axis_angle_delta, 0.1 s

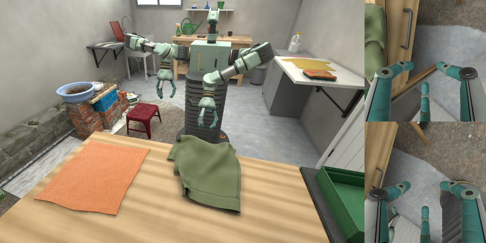R 475 -209 927, 29 0 -96, -96 2 -29, 69, tips 0 -43 146, 37 21 146, -37 21 146. L 589 54 837, 60 2 -80, -57 -69 -45, 55, tips 0 35 147, 31 -18 147, -31 -18 147. Base. Camera 1318 113 1358, -80 -20 -57, -25 97 1

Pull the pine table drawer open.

right position: 1.6 -0.2 0.7; rotation: 0.03 -0.97 0.25 2.0; gripper: 7.0; thumb: 0.0 0.0 0.0; index: 0.0 0.0 0.0; middle: 0.0 0.0 0.0
left position: 2.8 -1.5 -0.7; rotation: 0.63 -0.28 -0.72 10.4; gripper: 5.5; thumb: 0.0 0.1 -0.1; index: 0.0 0.0 -0.1; middle: 0.0 0.0 0.0
